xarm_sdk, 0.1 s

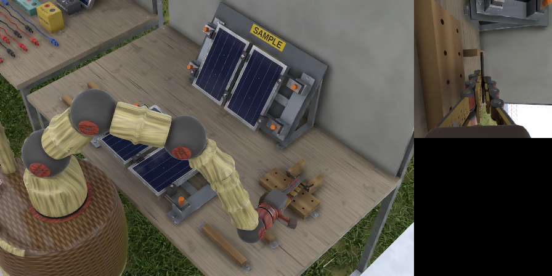R 683 -356 67, 97 19 -18, 18 -1 98, 3. Base. Camera -280 -1014 1475, 45 52 -73, 75 -66 0
arm.set_servo_cartesian([682.7, -356.3, 67.2, 100.1, -2.2, 100.5])
arm.set_gripper_position(21)
base.move(0.0, 0.0, 0.0)

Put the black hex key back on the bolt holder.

arm.set_servo_cartesian([684.4, -355.3, 66.0, 100.2, -2.3, 100.6])
arm.set_gripper_position(0)
